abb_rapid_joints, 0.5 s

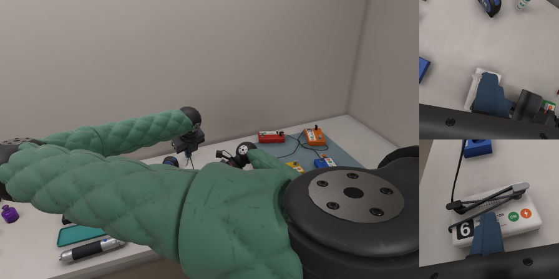R joints 29 -7 -26 69 55 -77 110, 798 232 43, -6 79 -62, 100 8 1, 0. L joints 83 52 -102 103 59 -62 -103, 841 295 207, 41 2 -91, 25 -97 9, 0. Torso joints 846. Camera -66 406 845, 82 -18 -54, -26 -96 -8
T_ROB_R: MoveAbsJ [29.0,-7.0,-26.3,69.2,55.1,-77.3,110.2], vmax, fine, tool0;
T_ROB_R: g_MoveTo 0.0;
T_ROB_L: MoveAbsJ [83.2,52.0,-101.8,103.2,58.7,-62.1,-103.2], vmax, fine, tool0;
T_ROB_L: g_MoveTo 0.0;
Set_torso [846.4];

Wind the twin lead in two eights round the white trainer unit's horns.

T_ROB_R: MoveAbsJ [28.9,-6.9,-26.7,68.8,54.4,-77.2,110.3], vmax, fine, tool0;
T_ROB_L: MoveAbsJ [76.5,43.7,-100.1,88.1,64.4,-53.7,-103.7], vmax, fine, tool0;
Set_torso [847.2];
